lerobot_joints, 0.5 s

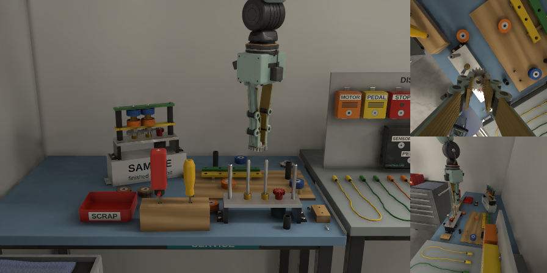R joints -11 42 114 0 23 -7, 718 133 207, 1 0 -100, 32 -95 0, 20. Torso joints 328. Camera -236 840 563, 84 -47 -29, -49 -87 0
{"j1.pos": -11.0, "j2.pos": 42.0, "j3.pos": 114.4, "j4.pos": -0.2, "j5.pos": 23.0, "j6.pos": -7.3, "grip.pos": 12, "t1.pos": 328.2}

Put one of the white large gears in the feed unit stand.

{"j1.pos": -11.1, "j2.pos": 41.2, "j3.pos": 117.0, "j4.pos": -0.3, "j5.pos": 21.8, "j6.pos": -27.8, "grip.pos": 6, "t1.pos": 328.2}
